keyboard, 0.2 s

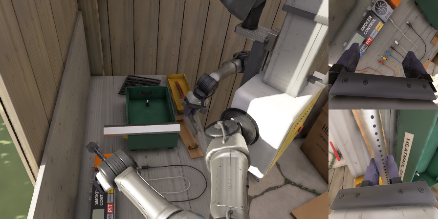R 171 864 957, -37 92 -11, -88 -39 -26, 21. L -104 716 480, -14 89 44, 80 -16 58, 94. Base. Camera 965, 4 66 75, 100 -6 0

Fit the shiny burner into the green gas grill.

R> a9 r29 w34 e2 x21
